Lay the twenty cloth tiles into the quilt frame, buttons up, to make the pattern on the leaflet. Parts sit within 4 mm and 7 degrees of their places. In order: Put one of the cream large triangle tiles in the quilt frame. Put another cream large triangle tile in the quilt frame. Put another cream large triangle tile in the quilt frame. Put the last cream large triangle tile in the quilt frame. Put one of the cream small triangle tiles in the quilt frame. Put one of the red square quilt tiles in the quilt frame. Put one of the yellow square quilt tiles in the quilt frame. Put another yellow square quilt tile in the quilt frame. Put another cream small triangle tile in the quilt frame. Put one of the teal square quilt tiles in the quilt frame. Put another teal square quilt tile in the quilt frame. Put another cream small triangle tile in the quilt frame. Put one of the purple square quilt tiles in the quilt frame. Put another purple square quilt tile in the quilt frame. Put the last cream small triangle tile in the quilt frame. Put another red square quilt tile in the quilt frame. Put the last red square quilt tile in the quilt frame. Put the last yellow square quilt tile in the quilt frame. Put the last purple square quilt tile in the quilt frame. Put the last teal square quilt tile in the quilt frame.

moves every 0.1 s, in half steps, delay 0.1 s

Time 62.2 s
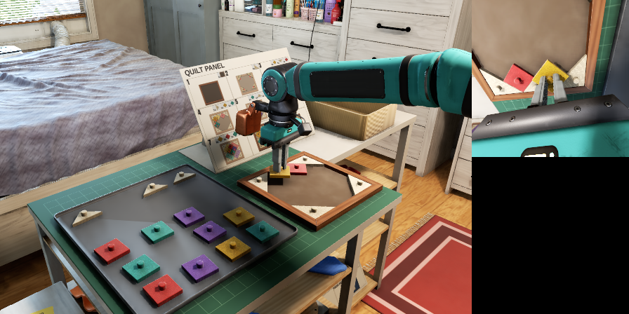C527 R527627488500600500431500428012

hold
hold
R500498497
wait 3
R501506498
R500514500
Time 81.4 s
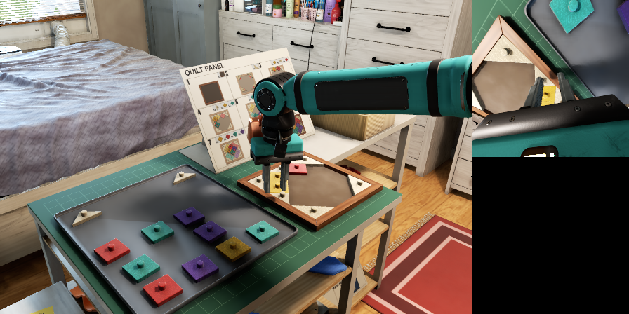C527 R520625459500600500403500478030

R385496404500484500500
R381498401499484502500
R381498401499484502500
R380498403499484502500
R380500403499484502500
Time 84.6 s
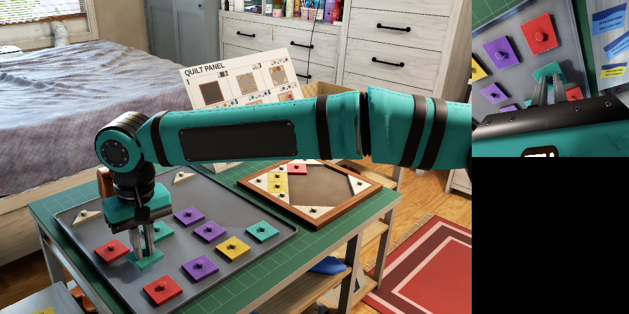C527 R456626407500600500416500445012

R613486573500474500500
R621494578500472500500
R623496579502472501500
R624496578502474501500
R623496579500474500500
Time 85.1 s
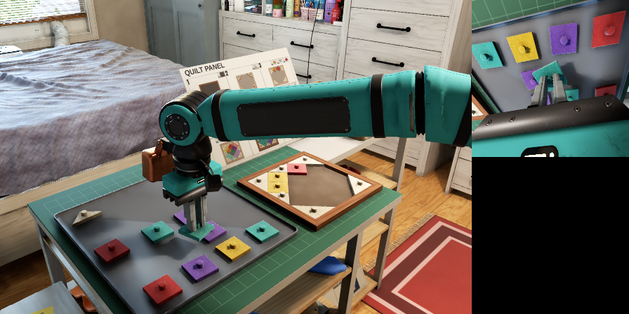C527 R481623424500600500429500429012

R623498579501472498500
R623498579501472498500
R623496579501472498500
R623498579500472500500
R623502579501472498500
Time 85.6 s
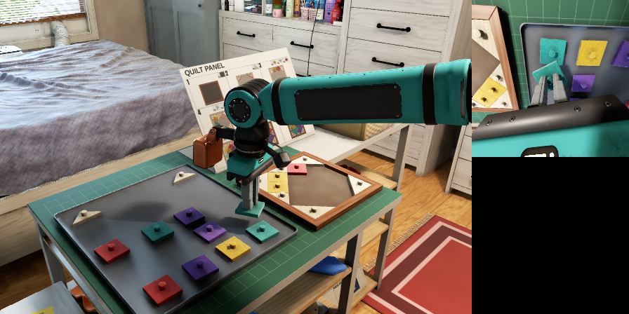C527 R509623442500600500447500415012

R619508577501472498500
R606512568501476498500
R587516557501480498500
R557512538503488500500
R532508520
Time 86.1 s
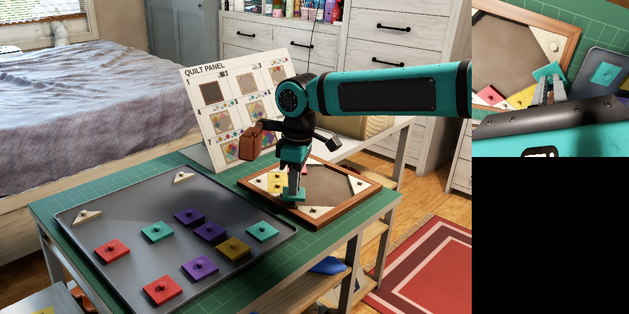C527 R534626459500600499465499406012

R514504508500498500500
hold
hold
R501496498501500498500
hold
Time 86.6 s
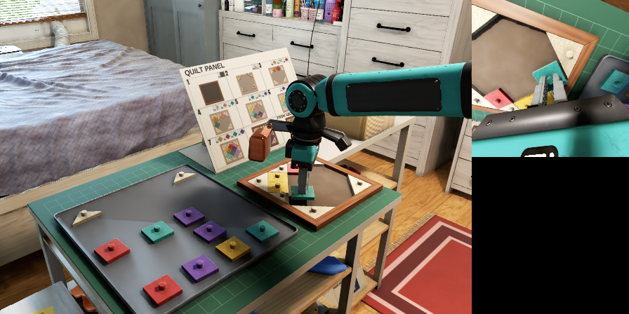C527 R539627462500600500468499405012

hold
R501506498
R501514498500498500500
R501522498
R500522500
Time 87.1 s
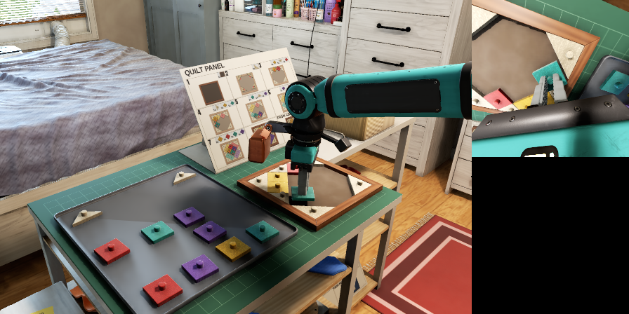C527 R539628462500600500468500405012

R501516498
R501510498
R499504494
R497500493
R497498493
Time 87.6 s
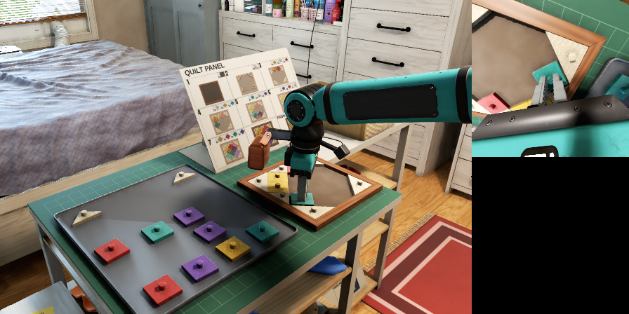C527 R538632462500600500469500405012

R498498496
hold
hold
hold
R501498498500500503517
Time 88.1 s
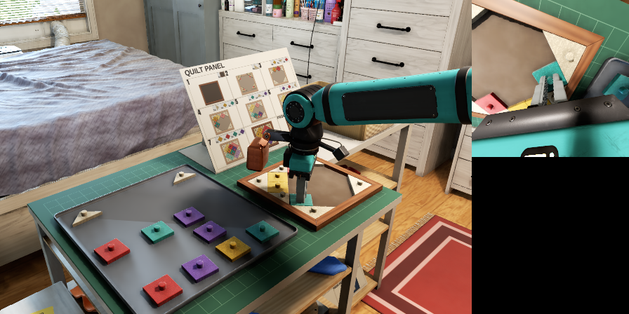C527 R538633461500600500469500405012

hold
R501496498500500500500
hold
hold
R501490498
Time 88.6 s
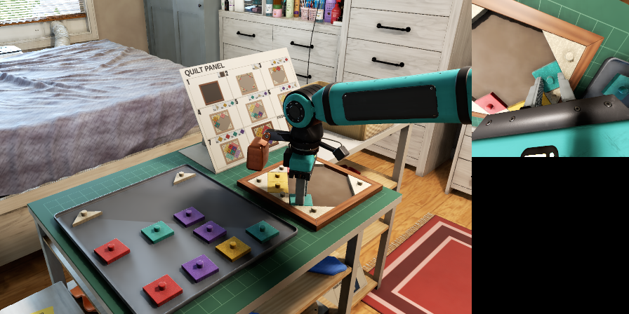C527 R538632461500600500469500405029

R500482497
R494470491
R485462480500498500500
R465460456500494500500
R444468431500490500500
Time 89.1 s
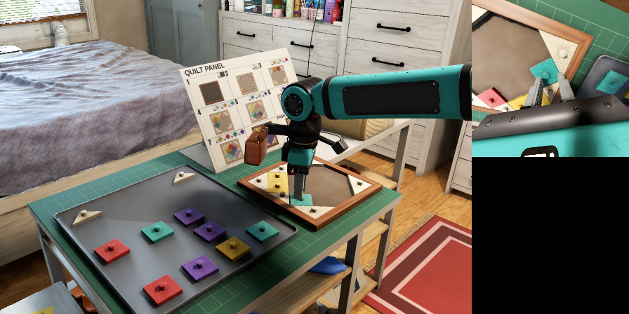C527 R536627459500600500469500405029

R421484407500488500500
R410500395500486500500
R414510400499486502500
R430516416499488502500
R454514443
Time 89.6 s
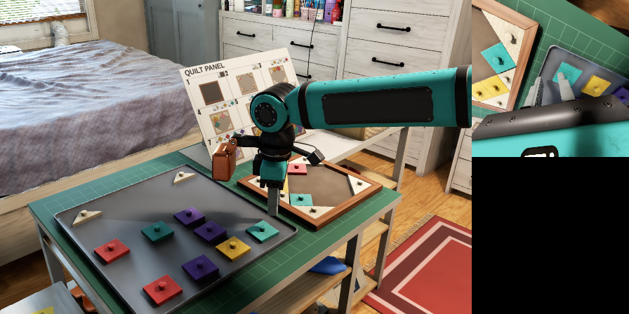C527 R517625438500600501479501402029

R476510468
R492504487
hold
hold
hold
R501508498
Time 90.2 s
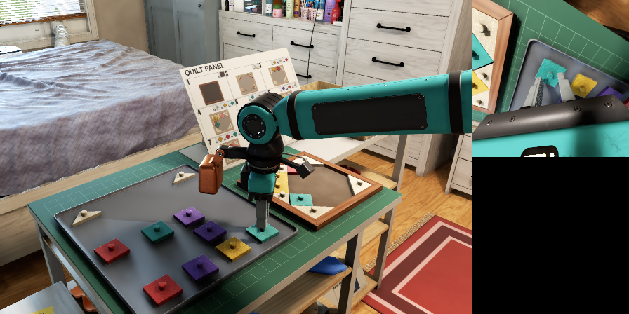C527 R513628432500600500481500402029

R501518498
R500524500
R502522501
R503516500
R503508500500498500480
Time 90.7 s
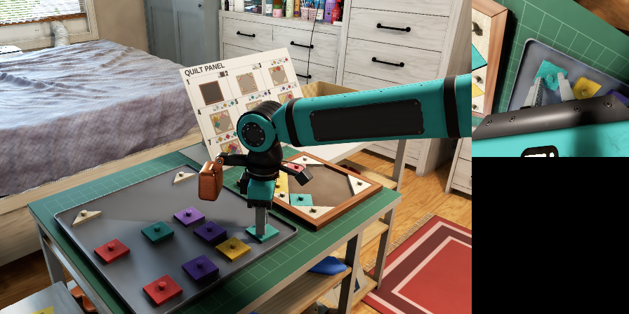C527 R512632432500600500481500402029

R503502500
hold
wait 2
R503490500
R503480500500502500500
R509466504500506500500
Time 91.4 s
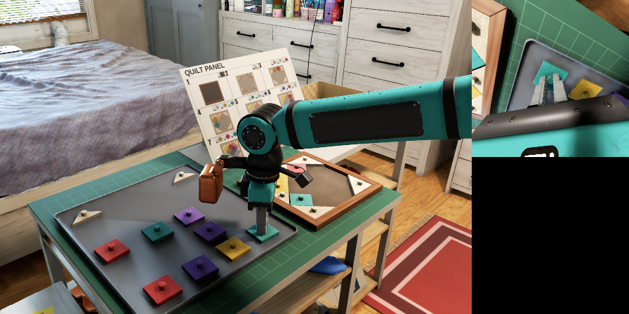C527 R513633432500600500482500402012

R522456513500510500500
R546454532500522500500
R569460551500536500500
R595476570500550500500
R610488580500558500500
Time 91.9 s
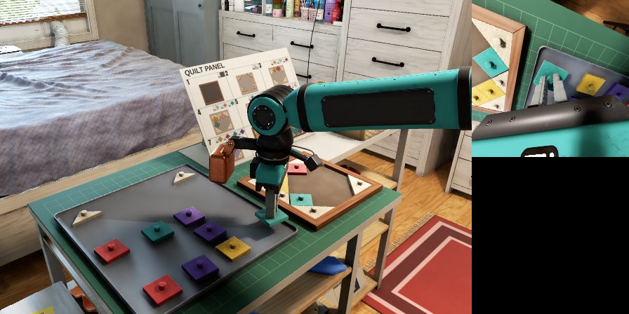C527 R519624437500600500469500405012

R616500585502562501500
R615508584501562498500
R602514574501554498500
R585514563502544497500
R557514540502530497500
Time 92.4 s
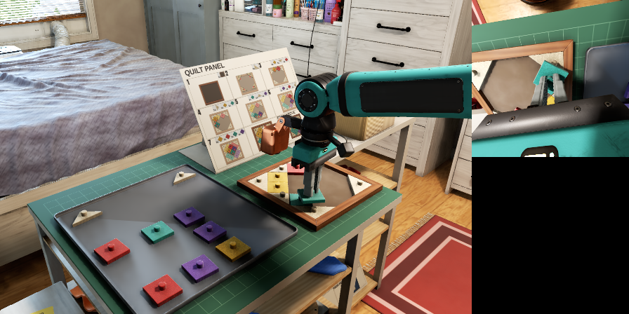C527 R544625456499600499429499430012

R534510521501516498500
R514506508
hold
hold
hold
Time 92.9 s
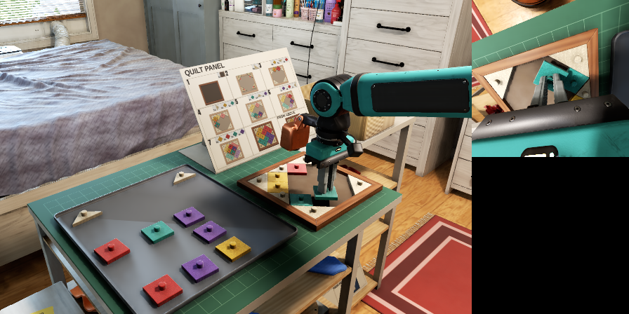C527 R552627462500600500420500440012

R500506500500502500500
R500514500
R500520500
R501520498
R501516498
R501512498
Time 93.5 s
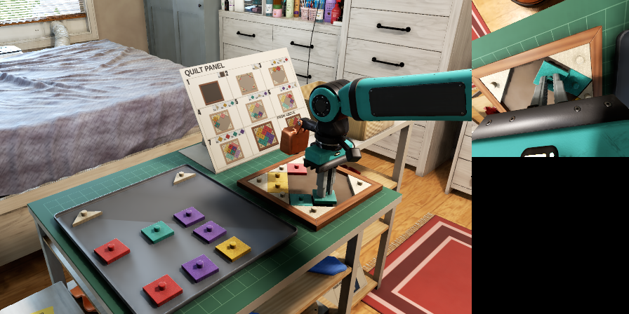C527 R552631462500600500419500441012

R497504493
R495500487
R495498487
hold
hold
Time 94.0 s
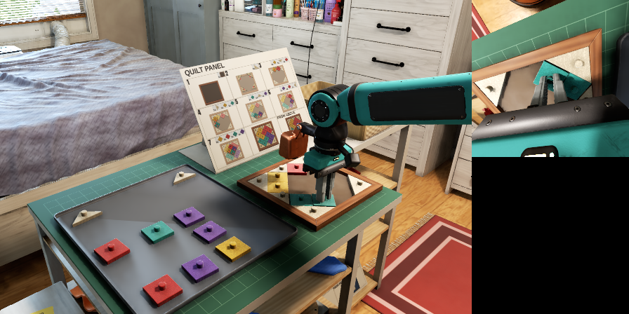C527 R551632461500600500419500441012

R500498497
hold
hold
R501498498
R501498498502500501517
hold
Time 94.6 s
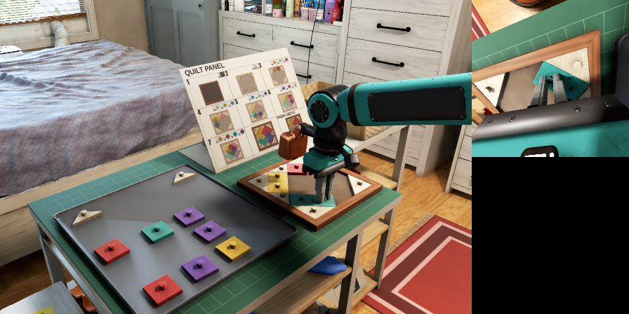C527 R551633460500600500419500441013

hold
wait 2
R501490498
R500482497
R491470499
R478462497
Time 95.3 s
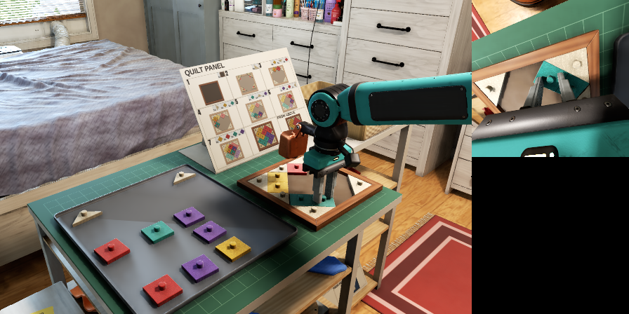C527 R551631460500600500419500441029

R447460495500498500500
R418466491498496499500
R389478490500494500500
R373490489500494500500
R364496487500494500500
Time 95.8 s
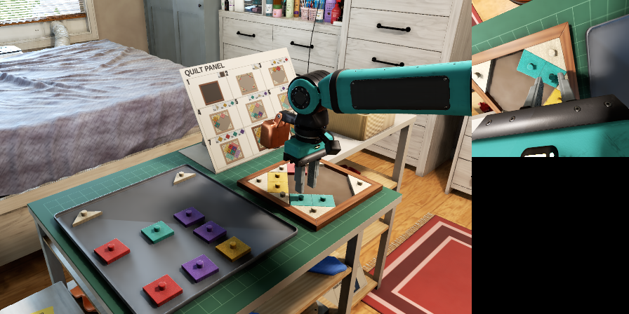C527 R537624459500600500421500439029

R360498487499494502500
R360498487499494502500
R362498488499492502500
R362498488
R362498488500494503500
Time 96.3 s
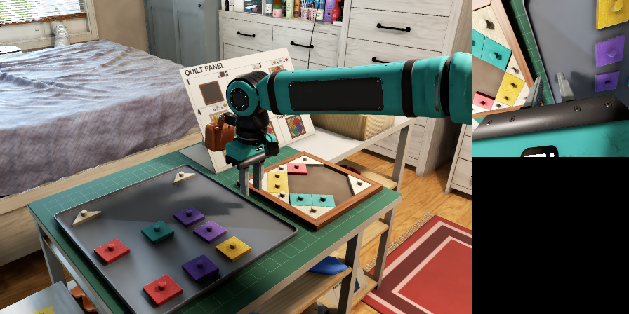C527 R504624456501600500424500435029

R362498488500494503500
R362498488499492502500
R362498488500492500500
R362498488500494500500
R363496489500494503500
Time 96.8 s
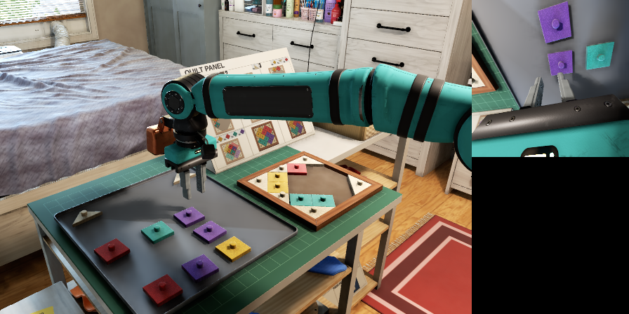C527 R471624453501600500428500431029

R363498489499494502500
R363498489499494502500
R362500488499494502500
R364502487500494503500
R369506488502494501500
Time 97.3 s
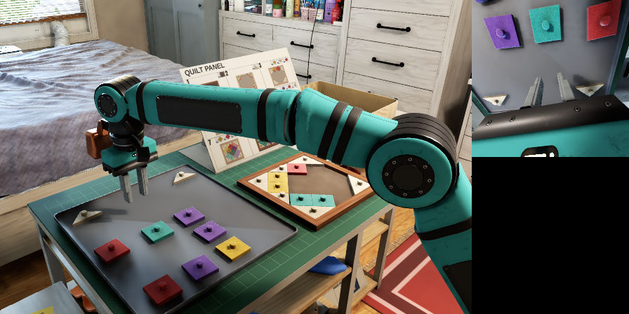C527 R439624450500600500431500427029

R385512490500494500500
R405516492
R439514496499496502500
R470508498
R491500499
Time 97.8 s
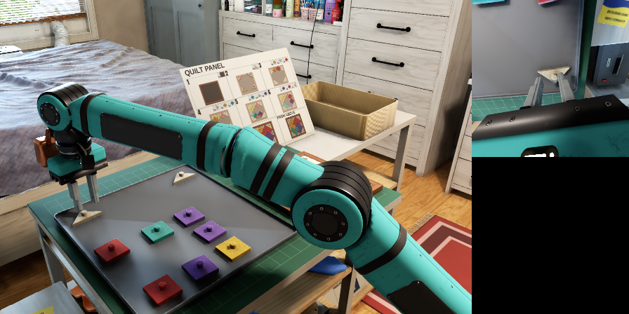C527 R413627448500600500434500425029

R500498500
hold
hold
R503496500
hold
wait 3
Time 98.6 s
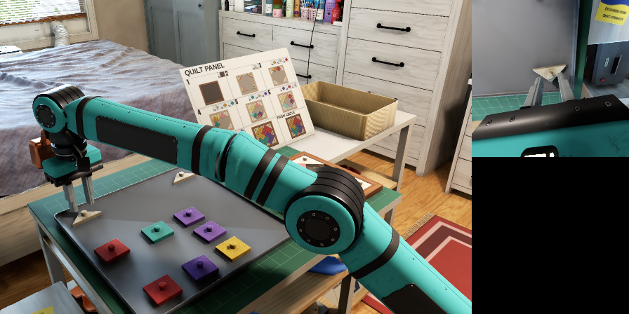C527 R411628448500600500435500424029

hold
R504506501
R503516500
R503522500
R503520500
R503512500
R503506500500500500480
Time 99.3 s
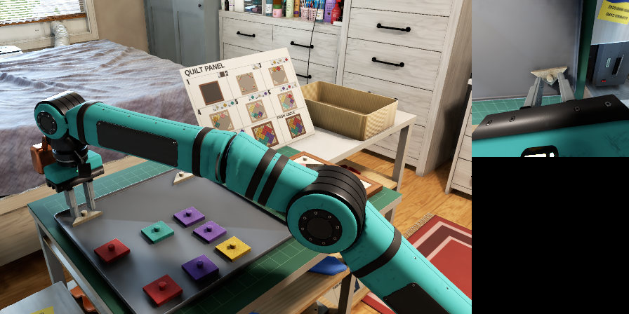C527 R411632448500600500435500424029

hold
hold
R503498500
R503496500
R503490500
R506480499
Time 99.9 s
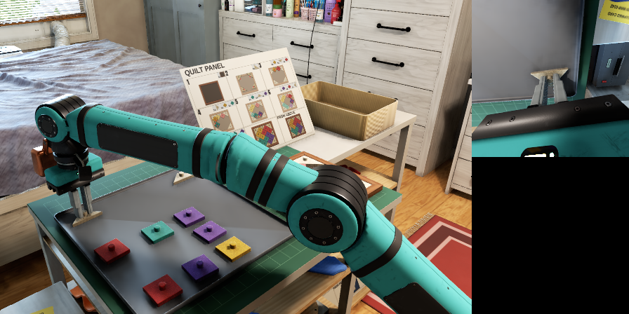C527 R411633448500600500435500424012

R514464500
R530454502
R563454505
R593460507500502500500
R624470512
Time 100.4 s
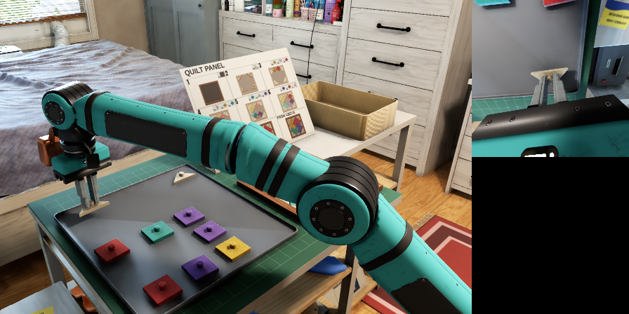C527 R418625449500600500435500424012

R642484515
R652494514500502500500
R654496514
R654496514500502500500
R654496514500502500500
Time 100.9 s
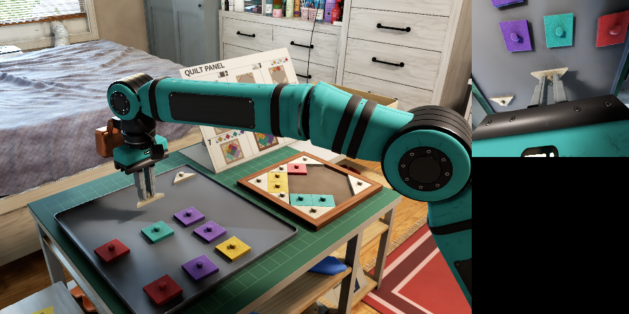C527 R451623452500600500434500425012

R653496513
R653496515
R653496515501502498500
R653496515
R654496514501502498500
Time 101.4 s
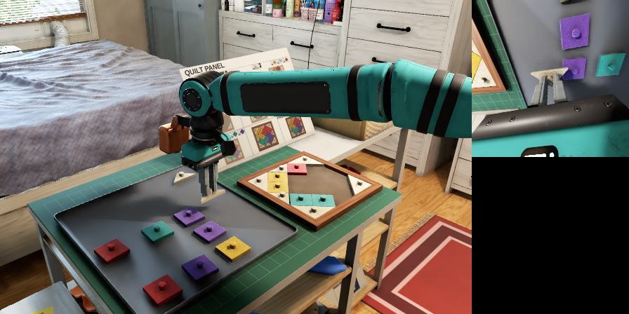C527 R487623456500600500433500426012

R653496513500502500500
R654496514500502500500
R653496515
R653496515501502498500
R652498514
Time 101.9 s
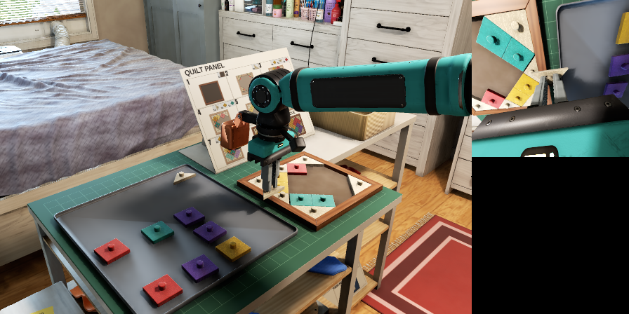C527 R522623459499600500432499427013

R652502514501502498500
R647506514
R631512512501502498500
R608514510
R571514506
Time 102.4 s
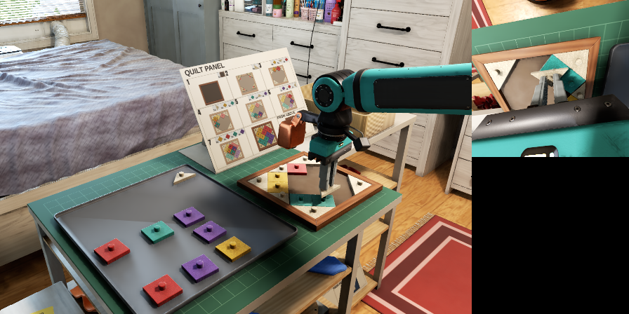C527 R555625463499600500430499428013

R539508503
R514504500
R504500501
hold
hold
hold
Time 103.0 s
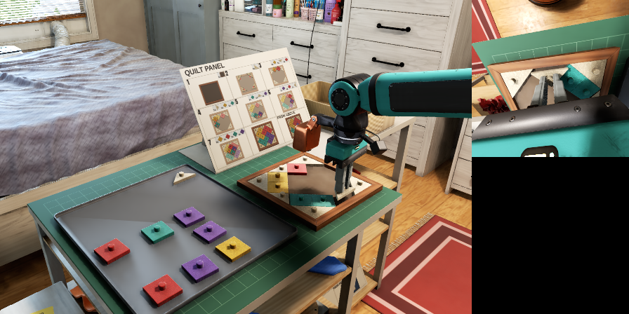C527 R562627464500600500430500428013

hold
hold
R498498499
hold
hold
R501498498
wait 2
R501504498500502490500
R502510501498502479500
R499516502498502479500
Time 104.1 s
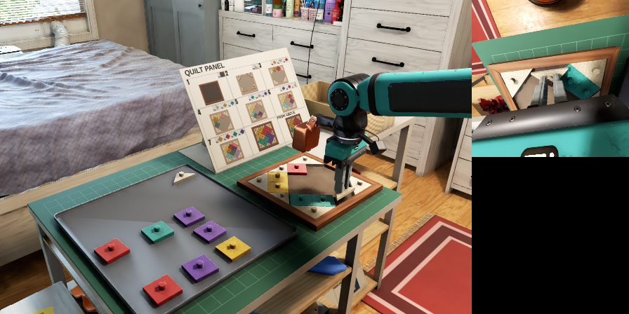C527 R562627463501600500430501429013

R500516500498500486500
R500512497
R498506499
hold
R498500499
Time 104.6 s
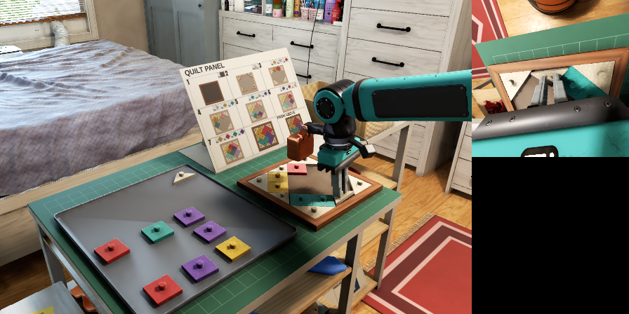C527 R561631464512599499430507429013

R501502498501500508500
R504504498501500516500
R504504498503500520500
R502504497503500517500
R501502491
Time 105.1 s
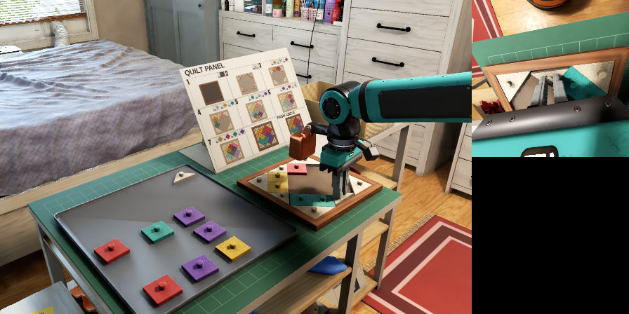C527 R561632464504600500430503429013

R499500487
R499500487
hold
R501500496499500502500
R501500498
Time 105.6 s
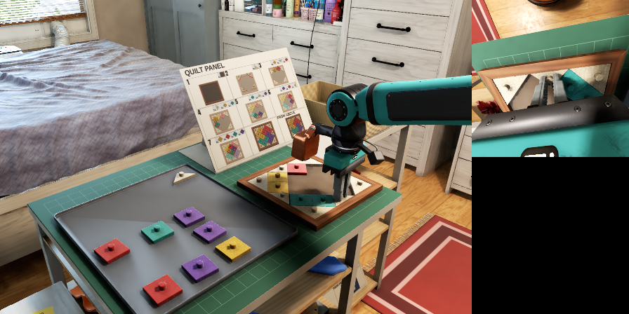C527 R561632462500600501430501429013

hold
R501500498500500500517
hold
hold
hold
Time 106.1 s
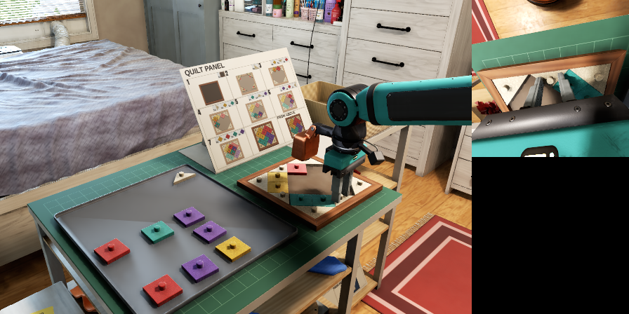C527 R561633462500600500430500429029

R501496498
R501490498
R500482497
R493470493
R482462484
R459460468500498500500
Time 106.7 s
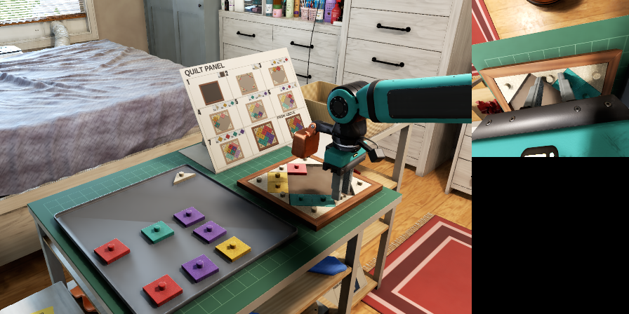C527 R561630462500600500430500429029

R434466451500496500500
R410478436500494500500
R397488424500494500500
R390496420500492500500
R389498419499492502500
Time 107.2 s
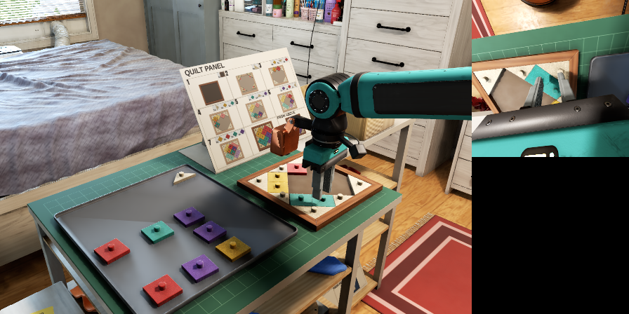C527 R545624451500600501432501427029

R387498417499492502500
R387498417499494502500
R387498417499494502500
R389498419499494502500
R389500419499494502500
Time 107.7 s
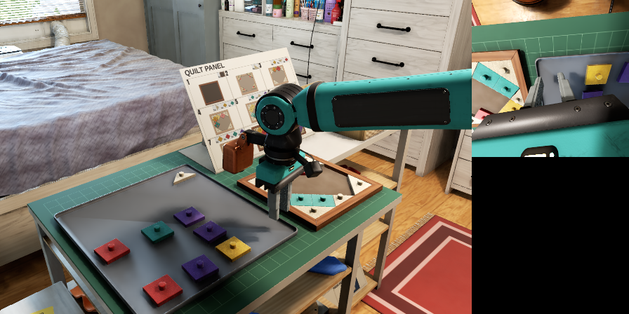C527 R519624432501600501437501423029

R389500419499492502500
R389502419499492502500
R392508421499494502500
R405512430499494502500
R423516443
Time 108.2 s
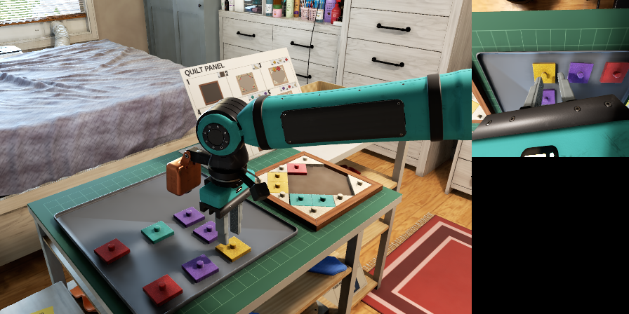C527 R493624413501600501441501419029

R451512463
R472510480499498502500
R490504493
hold
R501498498
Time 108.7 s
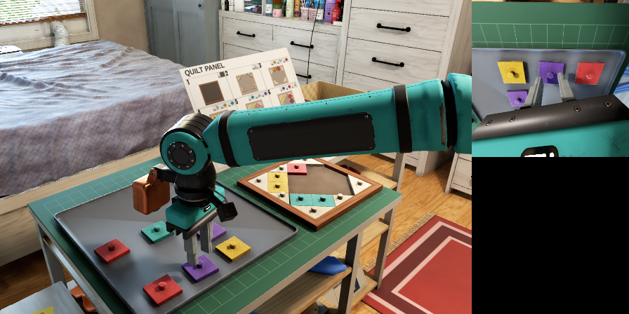C527 R481628404500600500443501418029

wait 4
R504496501
hold
hold
hold
R503508500
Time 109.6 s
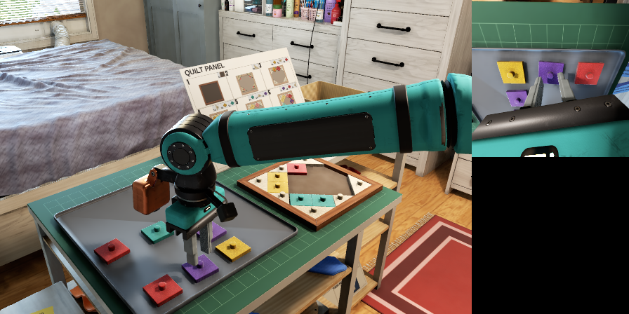C527 R481628404500600500443500418029

R503518500
R503524500
R503522500
R503514500
R503508500500500500480
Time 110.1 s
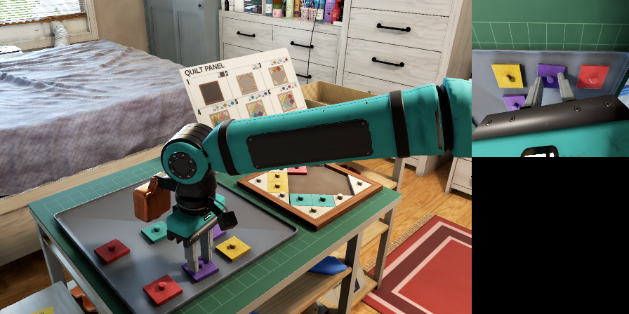C527 R481632404500600500443500418029

hold
hold
hold
hold
hold
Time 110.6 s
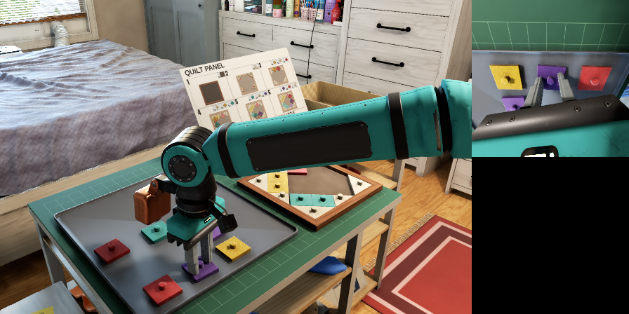C527 R481633404500600500443500418022

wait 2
R502496501
R502488501
R504478501
R511466505500502500500
R521456515499506502500
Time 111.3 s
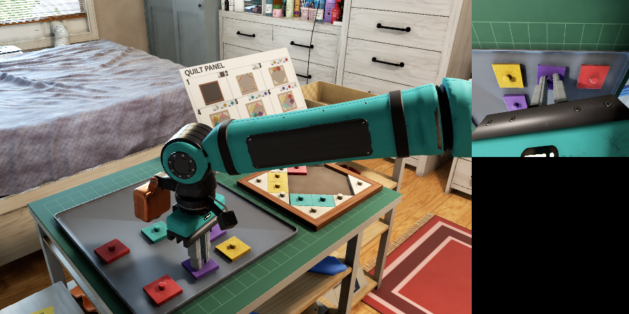C527 R481631405500600500443500418012

R545454537500512500500
R573460556500518500500
R596474575502522501500
R611486589502526501500
R619494594500528500500
